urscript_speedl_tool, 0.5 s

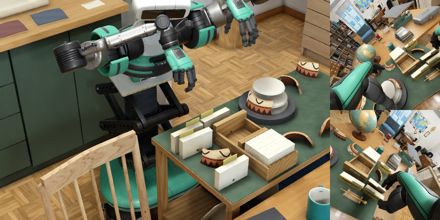R 47 1008 1598, -1 100 0, 58 0 -81, 35, tips 15 22 124, 24 71 126, 6 72 125, -10 40 66, -22 39 60. L 238 912 1755, 0 100 0, -53 0 85, 96, tips 15 12 123, 21 -106 124, 4 -106 125, -13 -107 122, -28 -104 102. Base. Camera 1235, -1 57 82, 100 2 0

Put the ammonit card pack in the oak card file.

speedl(in_tool([0.155, 0.046, 0.135, 0.01, -0.01, -0.06]), a=5) # right
rq_move(178) # right
set_thumb([0.000, 0.002, 0.000]) # right
set_index([0.000, -0.001, 0.000]) # right
set_middle([0.000, -0.008, -0.001]) # right
set_ring([0.000, -0.001, 0.001]) # right
set_little([0.000, 0.000, 0.000]) # right
speedl(in_tool([0.000, 0.000, 0.000, 0.00, 0.00, 0.00]), a=5) # left
rq_move(0) # left
set_thumb([0.000, 0.000, 0.000]) # left
set_index([0.000, 0.000, 0.000]) # left
set_middle([0.000, 0.000, 0.000]) # left
set_ring([0.000, 0.000, 0.000]) # left
set_little([0.000, 0.000, 0.000]) # left
set_base([0.000, 0.000, 0.000])
